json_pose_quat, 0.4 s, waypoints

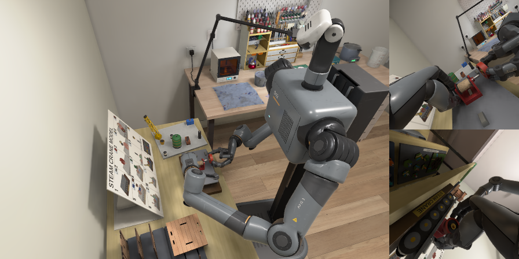R 353 -91 92, 99 12 0, -12 99 -11, 37, tips 16 18 123, 26 72 124, 6 72 124, -13 42 57. L 458 -68 89, 0 -42 -91, -10 90 -42, 4, tips 17 -36 124, 24 -57 125, 6 -56 125, -13 -57 121. Base. Camera 525 620 948, -9 -73 -68, -99 13 -1
{"right": {"position": [0.353, -0.091, 0.092], "rotation": [0.707, -0.080, 0.703, 0.005], "gripper": 0.037, "thumb": [0.016, 0.018, 0.123], "index": [0.026, 0.072, 0.124], "middle": [0.006, 0.072, 0.124], "ring": [-0.013, 0.042, 0.057]}, "left": {"position": [0.458, -0.068, 0.089], "rotation": [0.013, 0.051, -0.976, 0.214], "gripper": 0.004, "thumb": [0.017, -0.036, 0.124], "index": [0.024, -0.057, 0.125], "middle": [0.006, -0.056, 0.125], "ring": [-0.013, -0.057, 0.121]}, "base": [0.000, 0.000, 0.000]}

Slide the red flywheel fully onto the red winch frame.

{"right": {"position": [0.355, -0.092, 0.089], "rotation": [0.704, -0.080, 0.706, 0.000], "gripper": 0.023, "thumb": [0.019, 0.047, 0.116], "index": [0.025, 0.058, 0.121], "middle": [0.006, 0.059, 0.120]}, "left": {"position": [0.457, -0.068, 0.089], "rotation": [0.012, 0.050, -0.976, 0.214], "thumb": [0.017, -0.036, 0.123], "index": [0.024, -0.056, 0.125], "middle": [0.006, -0.057, 0.125], "ring": [-0.014, -0.058, 0.121]}}
